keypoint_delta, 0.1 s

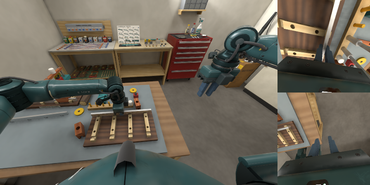R 286 274 295, 0 100 0, 100 0 8, 30. L -99 441 315, -1 100 9, -9 -9 99, 10. Base. Camera 511, 0 67 74, 100 0 0

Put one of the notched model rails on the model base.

R500500500 L500502496501501491499499510 B500500500
